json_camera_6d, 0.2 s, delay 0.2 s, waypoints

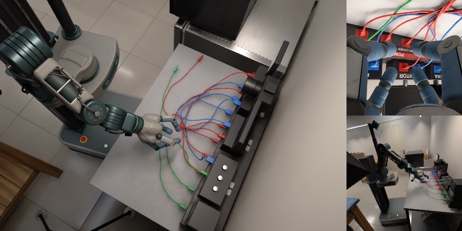R -1 75 945, 72 27 64, 49 -85 -20, 40, tips 0 -30 157, 30 0 157, 0 29 157, -30 0 157. Base. Camera 1035, 2 -38 -93
{"arm": {"position": [-0.001, 0.075, 0.945], "rotation": [-0.490, -0.462, 0.739, 0.495, -0.845, -0.200], "gripper": 0.040, "thumb": [0.000, -0.030, 0.157], "index": [0.030, 0.000, 0.157], "middle": [0.000, 0.029, 0.157], "ring": [-0.030, 0.000, 0.157]}, "base": [0.000, 0.000, 0.000]}

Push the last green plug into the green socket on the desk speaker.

{"arm": {"position": [0.000, -0.055, 0.985], "rotation": [-0.797, -0.204, 0.569, 0.182, -0.979, -0.096], "gripper": 0.039, "thumb": [0.000, -0.030, 0.158], "index": [0.030, 0.000, 0.157], "middle": [0.000, 0.030, 0.157], "ring": [-0.029, 0.000, 0.157]}, "base": [0.000, 0.000, 0.000]}
